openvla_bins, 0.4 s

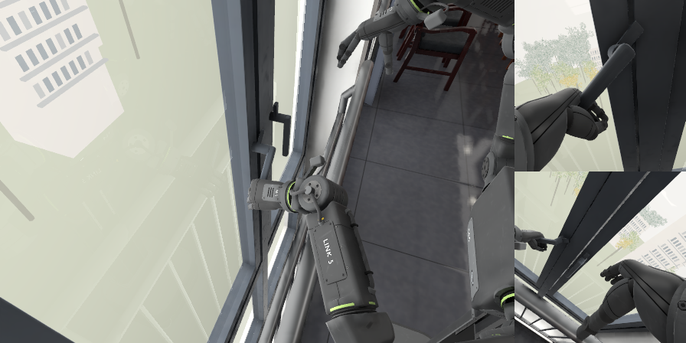R 225 -220 658, 2 68 74, -93 -25 26, 81, tips 13 -10 103, 18 89 104, 3 90 105, -11 90 102, -24 88 86. L 10 49 739, -9 19 98, 98 19 6, 0, tips 14 -40 102, 18 -48 106, 4 -39 104, -11 -44 102, -23 -50 91. Camera 1957, -2 -68 -74

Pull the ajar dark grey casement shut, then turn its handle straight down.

128 129 127 128 128 128 255 128 128 128 128 128 128 128 128 128 128 128 128 128 128 128 139 112 151 177 142 111 1 128 128 128 128 128 128 128 128 128 128 128 128 128 128 128
